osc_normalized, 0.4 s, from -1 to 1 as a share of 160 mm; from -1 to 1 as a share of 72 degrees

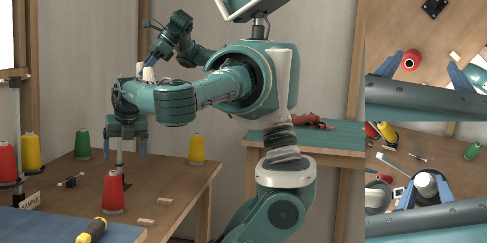R 404 -35 365, 54 27 -80, 48 -87 3, 39. L 352 237 160, 15 -30 -94, -87 -48 1, 90. Base. Camera -166 1551 550, 25 -95 -20, -96 -27 4

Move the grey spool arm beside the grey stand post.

[-0.120, 0.138, 0.352, 0.029, -0.072, -0.333, 0.99, 0.090, 0.183, -0.129, 0.000, 0.000, 0.000, -0.64, 0.000, 0.000, 0.000]
